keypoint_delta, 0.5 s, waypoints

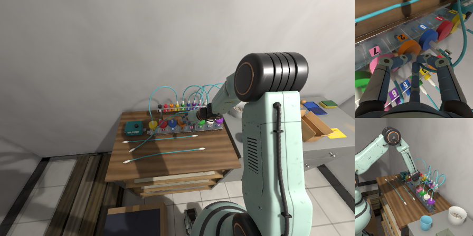R 43 632 513, -57 74 37, -60 -68 43, 11, tips 0 -13 146, 10 10 144, -8 10 144. Base. Head -6 50. Camera 1552, 0 76 64, 100 0 0

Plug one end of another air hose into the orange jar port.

R496495503495495503508510494t500500500i486489491m514488491 B500500500
